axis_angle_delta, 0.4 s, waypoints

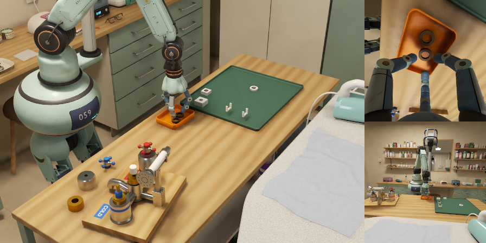R 382 187 53, 0 0 -100, 99 -13 0, 37, tips 0 -27 146, 23 14 146, -23 13 146. Base. Camera 1333 -1040 996, -51 67 -54, 81 59 -2

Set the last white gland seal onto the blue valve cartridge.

position: -0.1 0.0 2.9; rotation: -0.36 0.67 0.65 0.2; gripper: 3.8; thumb: 0.0 0.0 0.0; index: 0.1 0.0 0.0; middle: 0.1 -0.1 0.0
base: 0.0 0.0 0.0
